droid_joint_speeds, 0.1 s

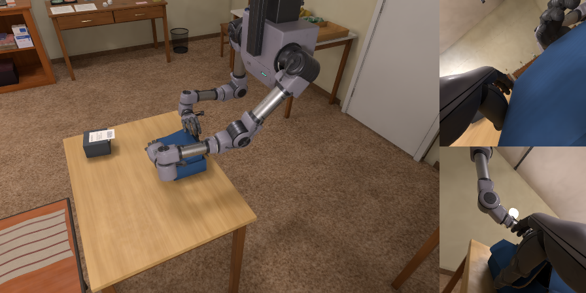R joints -11 9 111 102 -75 -77, 349 -43 850, 12 84 -53, 17 51 84, 96, tips 16 -11 123, 25 100 125, 5 100 125, -16 100 122, -39 98 105. L joints 33 -8 58 68 -88 -86, 540 -41 805, -5 -62 -79, 0 79 -62, 60, tips 15 -9 125, 24 -84 126, 5 -84 125, -14 -85 122, -36 -84 110. Torso joints 422. Base. Camera 763 985 1702, -35 -68 -64, -89 45 2

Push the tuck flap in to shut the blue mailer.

[0.00, 0.00, 0.29, -0.16, 0.23, 0.47, 0.06, 0.004, 0.011, 0.003, 0.000, 0.000, 0.000, 0.000, 0.000, 0.000, 0.000, 0.000, 0.000, 0.000, 0.000, 0.000, 0.01, 0.00, -0.01, 0.00, 0.00, 0.00, 0.38, 0.000, 0.000, 0.000, 0.000, 0.000, 0.000, 0.000, 0.000, 0.000, 0.000, 0.000, 0.000, 0.000, 0.000, 0.000, 0.000, 0.000, 0.000, 0.00]
